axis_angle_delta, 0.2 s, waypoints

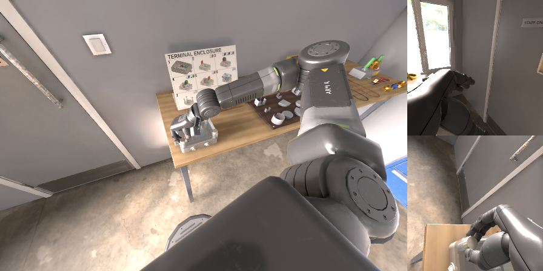R 407 -155 86, 0 0 -100, 70 72 0, 17, tips 13 28 125, 24 61 126, 7 60 126, -10 42 56, -22 41 51. L 295 445 447, 74 -9 -66, -40 -86 -33, 96, tips 15 12 123, 21 -106 124, 4 -106 125, -13 -107 122, -28 -104 102. Base. Head -32 50. Camera 60 -40 552, 53 -34 -78, -53 -84 1

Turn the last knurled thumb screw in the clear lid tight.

right position: -0.2 -0.1 -0.1; rotation: -0.02 0.01 -1.00 18.0; gripper: 0.3; thumb: 0.4 1.5 -0.4; index: -0.2 -1.0 -0.3; middle: -0.1 -0.8 -0.3; ring: -0.1 0.1 -0.1; little: 0.0 0.0 0.0
left position: -0.1 0.0 0.1; rotation: 0.15 -0.97 0.19 0.1
base: 0.0 0.0 0.0
